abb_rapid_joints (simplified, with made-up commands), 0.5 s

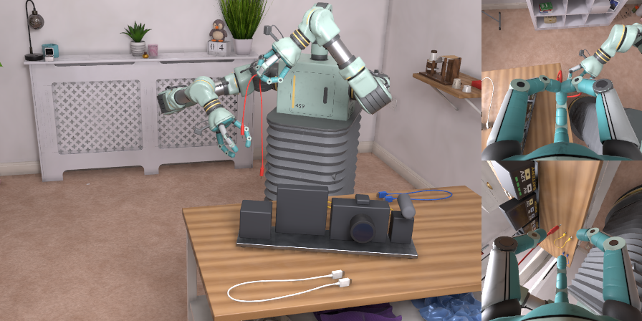R joints 59 59 -45 124 119 -83 -108, 450 -164 186, 23 65 -73, -94 -5 -34, 55, tips 0 -36 146, 30 17 147, -30 17 147. L joints 96 9 -42 88 -132 116 -84, 509 -78 450, 24 -67 -70, -62 -66 42, 0, tips 0 6 133, 7 -5 133, -7 -5 133. Torso joints 249. Base. Camera 2159 458 854, -88 -31 -36, -34 94 2
T_ROB_R: MoveAbsJ [58.8,58.7,-45.3,123.8,118.7,-83.4,-108.1], v10, fine, tool0;
T_ROB_R: g_MoveTo 54.7;
T_ROB_R: Set_thumb [0.0,-35.9,146.5];
T_ROB_R: Set_index [30.4,17.5,146.5];
T_ROB_R: Set_middle [-30.4,17.5,146.5];
T_ROB_L: MoveAbsJ [96.2,9.3,-41.5,87.9,-132.3,116.5,-83.7], v10, fine, tool0;
T_ROB_L: g_MoveTo 0.0;
T_ROB_L: Set_thumb [0.0,6.4,133.0];
T_ROB_L: Set_index [7.1,-4.8,133.1];
T_ROB_L: Set_middle [-7.2,-4.7,133.4];
Set_torso [248.7];
Set_base [0.0,0.0,0.0];

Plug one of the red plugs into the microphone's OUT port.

T_ROB_R: MoveAbsJ [62.8,51.4,-49.4,123.0,114.1,-85.7,-100.8], v100, fine, tool0;
T_ROB_R: g_MoveTo 55.1;
T_ROB_R: Set_thumb [0.0,-36.1,146.5];
T_ROB_R: Set_index [30.7,17.6,146.6];
T_ROB_R: Set_middle [-30.7,17.6,146.6];
T_ROB_L: MoveAbsJ [99.8,12.3,-38.6,92.0,-130.7,122.6,-73.5], v150, fine, tool0;
T_ROB_L: g_MoveTo 12.4;
T_ROB_L: Set_thumb [0.0,-10.0,119.2];
T_ROB_L: Set_index [-14.5,8.3,111.4];
T_ROB_L: Set_middle [14.1,8.0,111.5];
Set_base [0.2,0.0,0.0];
